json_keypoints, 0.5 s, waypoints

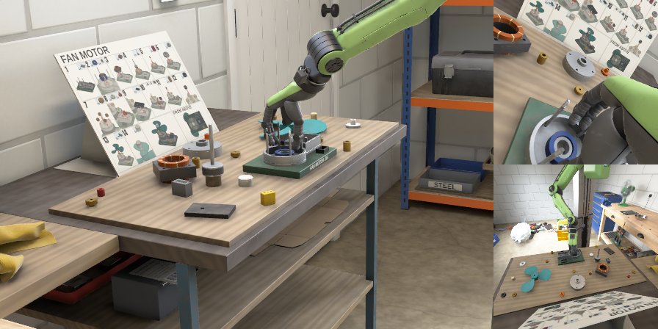R 299 -465 73, 0 0 -100, 75 -67 1, 47, tips 15 16 124, 24 77 125, 7 80 126, -10 43 56. Base. Camera 308 1088 491, 5 -96 -29, -100 -4 -4
{"arm": {"points": [298.2, -464.8, 193.1, 273.5, -442.7, 72.9, 323.8, -487.6, 73.3], "thumb": [15.0, 15.8, 124.4], "index": [23.9, 76.7, 125.3], "middle": [6.5, 79.7, 125.8], "ring": [-10.1, 43.3, 55.9]}, "base": [0.0, 0.0, 0.000]}

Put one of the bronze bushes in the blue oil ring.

{"arm": {"points": [340.3, -426.5, 276.4, 323.8, -411.7, 155.2, 362.6, -451.4, 157.8], "thumb": [15.0, 21.7, 124.4], "index": [23.9, 70.6, 125.4], "middle": [6.7, 71.8, 125.7], "ring": [-10.1, 40.3, 65.9]}, "base": [0.0, 0.0, 0.001]}
